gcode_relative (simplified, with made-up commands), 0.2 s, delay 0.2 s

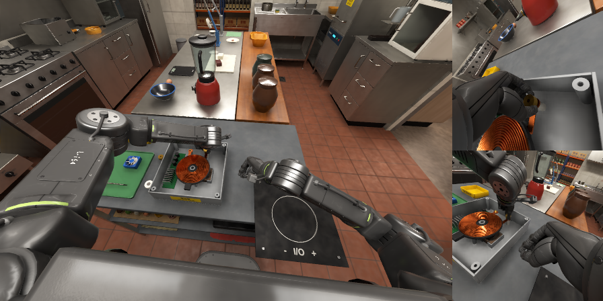R 399 -22 152, -6 43 -90, 99 16 1, 0, tips 13 36 102, 20 42 105, 4 41 105, -8 35 51, -18 34 46. L 566 148 61, 0 -1 -100, -74 -67 1, 16, tips 14 -25 104, 21 -54 105, 4 -53 105, -9 -36 47, -18 -35 43. Base. Head 6 52. Camera 129 8 624, 62 6 -78, 10 -99 0

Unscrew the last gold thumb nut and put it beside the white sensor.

T1 G91 G1 X-0.2 Y-0.9 Z0.1
T2 G91 G1 X0.2 Y0.9 Z1.3 A0.2 B-0.2 C16.1 S1.5
